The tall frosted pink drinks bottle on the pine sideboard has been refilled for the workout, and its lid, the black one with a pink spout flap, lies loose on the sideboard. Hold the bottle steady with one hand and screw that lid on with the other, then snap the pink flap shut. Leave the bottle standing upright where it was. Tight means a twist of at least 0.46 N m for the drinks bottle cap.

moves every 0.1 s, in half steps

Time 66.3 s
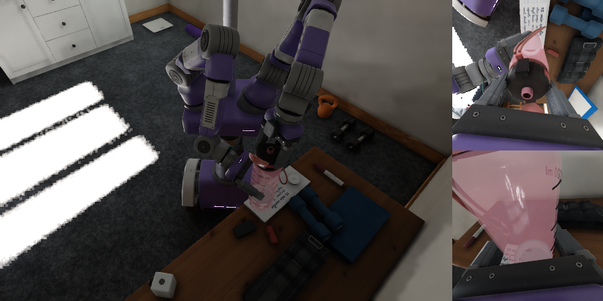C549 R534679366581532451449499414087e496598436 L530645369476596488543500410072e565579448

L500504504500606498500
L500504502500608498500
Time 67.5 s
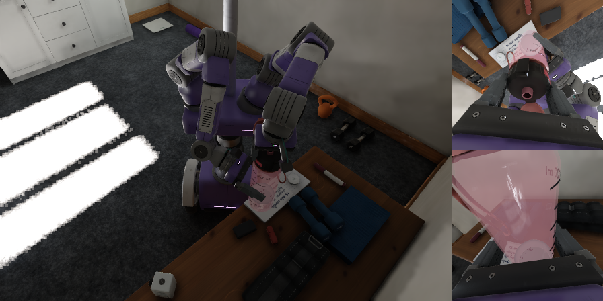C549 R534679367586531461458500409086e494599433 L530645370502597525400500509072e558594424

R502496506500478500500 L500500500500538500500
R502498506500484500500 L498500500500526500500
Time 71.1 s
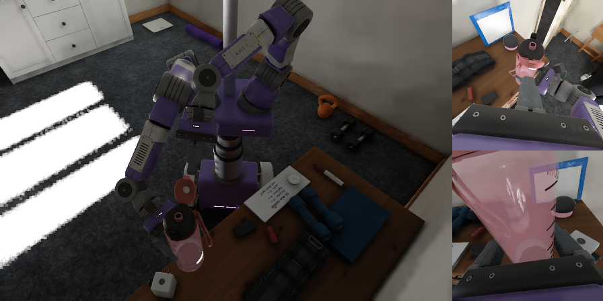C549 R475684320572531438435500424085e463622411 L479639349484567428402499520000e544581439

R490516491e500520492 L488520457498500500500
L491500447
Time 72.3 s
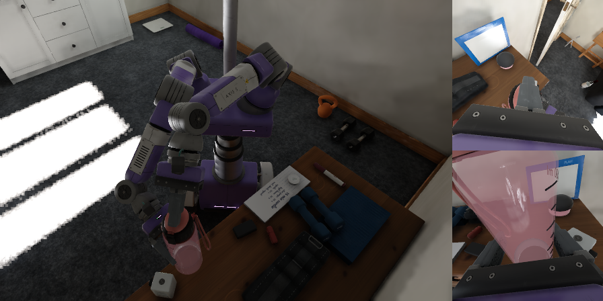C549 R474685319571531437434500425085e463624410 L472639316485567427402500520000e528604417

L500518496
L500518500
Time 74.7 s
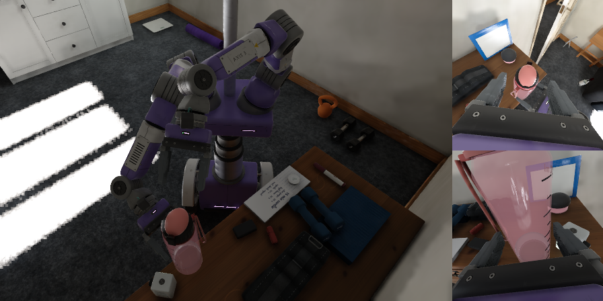C549 R469685324571531437434500425094e462622411 L476627335484566427402499520085e538589430

R439492553 L511482559
R435488555e475476511 L509488549
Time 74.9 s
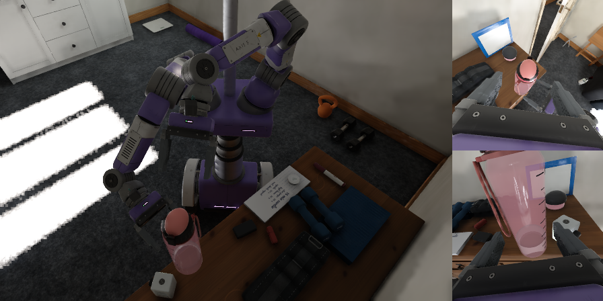C549 R462684331571531437434500425094e458619412 L477625342484566427402499520094e541585435

R439484555 L508492536
R452484544 L505498518
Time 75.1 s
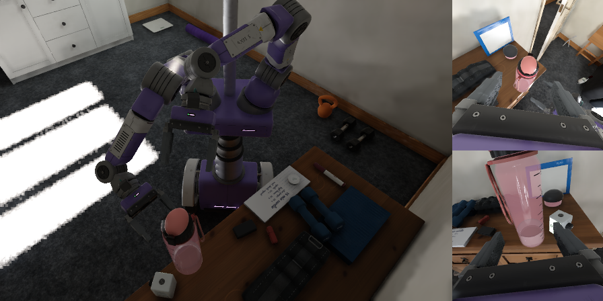C549 R455682336571531437434499425094e456616413 L478624345484566427402499520094e543582438

R464484530
R481492515
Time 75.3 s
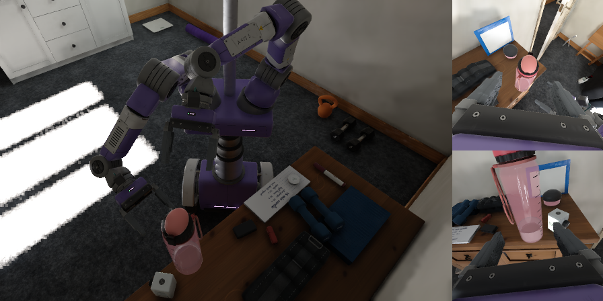C549 R452680339571531437434499425094e453614414 L478624345485566427402499520094e543582438

hold
hold
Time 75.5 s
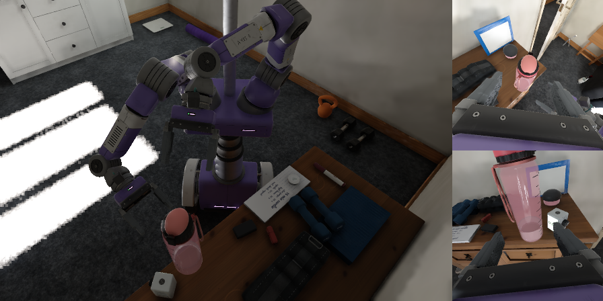C549 R452680339571531437434500425094e453614415 L478624345485566427402499520094e543582438

hold
R500500500
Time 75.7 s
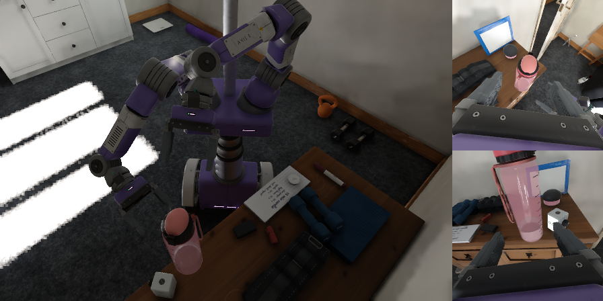C549 R452680339571531437434500425094e453614415 L478624345485566427402499520094e543582438

hold
hold
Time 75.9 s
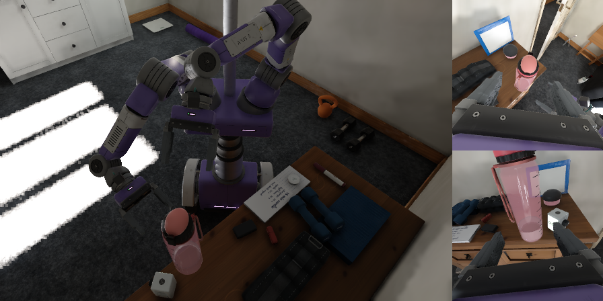C549 R452680339571531437434500425094e453614415 L478624345485566427402499520094e543582438

hold
hold
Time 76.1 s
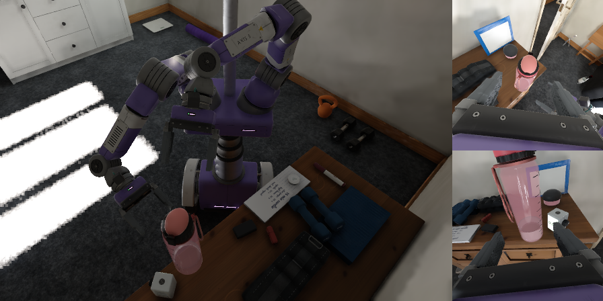C549 R452680339571531437434500425094e453614415 L478624345485566427402499520094e543582438

hold
hold
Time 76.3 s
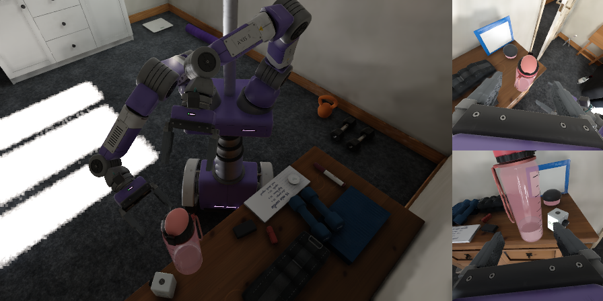C549 R452680339571531437434500425094e453614415 L478624345485566427402499520094e543582438

hold
hold
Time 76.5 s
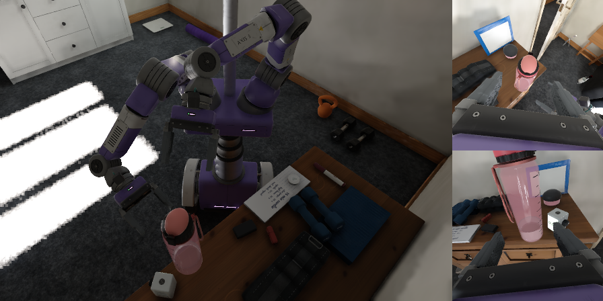C549 R452680339571531437434500425094e453614415 L478624345485566427402499520094e543582438

hold
hold
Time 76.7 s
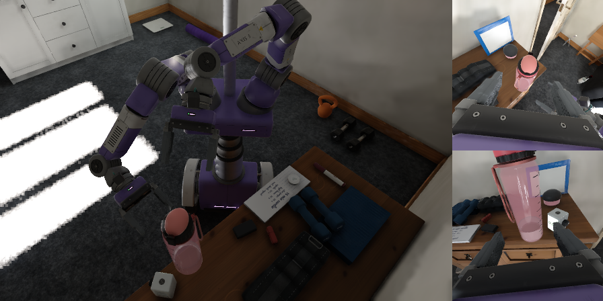C549 R452680339571531437434500425094e453614415 L478624345485566427402499520094e543582438

hold
hold
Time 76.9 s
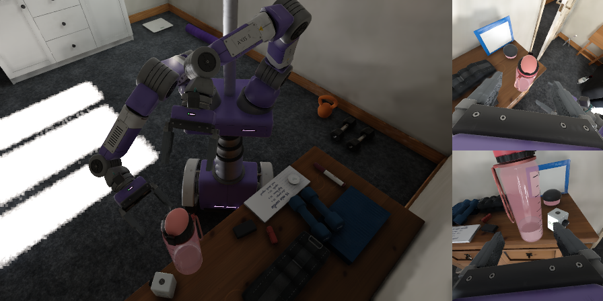C549 R452680339571531437434500425094e453614415 L478624345485566427402499520094e543582438

hold
hold
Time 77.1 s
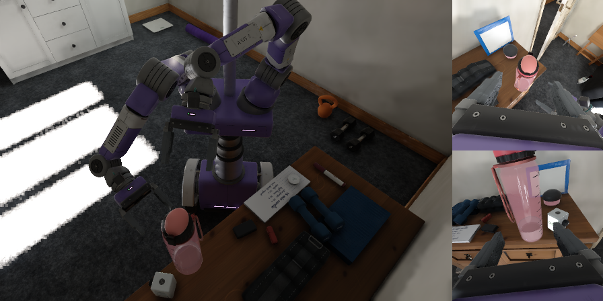C549 R452680339571531437434500425094e453614415 L478624345485566427402499520094e543582438

done
